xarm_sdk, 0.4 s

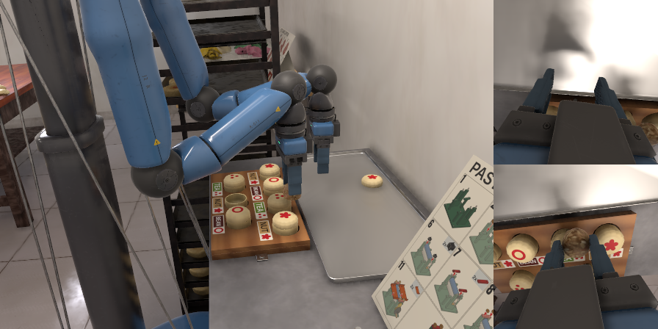R 368 -65 100, 1 0 -100, 8 -100 0, 41. L 469 91 77, 0 0 -100, -8 -100 0, 65. Base. Camera 242 -934 544, 3 91 -40, 100 -6 -7
right.set_servo_cartesian([367.7, -65.1, 100.5, 180.0, -0.3, 4.9])
right.set_gripper_position(374)
left.set_servo_cartesian([469.4, 90.9, 77.1, -179.9, 0.3, -4.8])
left.set_gripper_position(583)
base.move(0.0, 0.0, 0.0)

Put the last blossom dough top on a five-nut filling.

right.set_servo_cartesian([281.4, -20.5, 99.5, 180.2, 0.1, 4.9])
right.set_gripper_position(352)
left.set_servo_cartesian([558.3, 90.0, 65.9, -179.9, -0.1, -4.8])
